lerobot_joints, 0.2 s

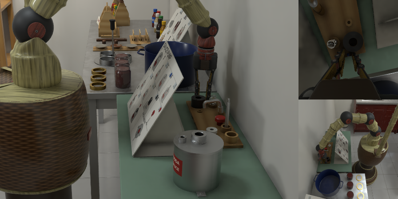R joints -26 35 32 74 0 40 121, 614 286 835, -1 0 -100, -100 9 1, 24. Torso joints 242. Camera 462 -1364 1510, -4 92 -39, 100 4 1
{"j1.pos": -26.0, "j2.pos": 34.9, "j3.pos": 31.5, "j4.pos": 73.8, "j5.pos": 0.3, "j6.pos": 39.9, "j7.pos": 121.1, "grip.pos": 19, "t1.pos": 241.9}

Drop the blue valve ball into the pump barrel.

{"j1.pos": -26.0, "j2.pos": 35.0, "j3.pos": 31.5, "j4.pos": 73.7, "j5.pos": 0.2, "j6.pos": 40.1, "j7.pos": 121.1, "grip.pos": 6, "t1.pos": 241.9}
